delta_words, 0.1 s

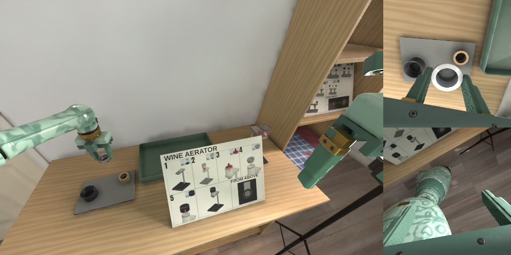R 225 184 116, 0 100 1, 100 0 1, 110. L -375 482 405, -2 100 0, 99 2 12, 48. Base. Camera 666, 0 62 78, 100 0 0

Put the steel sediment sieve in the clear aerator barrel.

R right 0 L right 17 up 45 away 17 ccw 10 close 6 B500500500
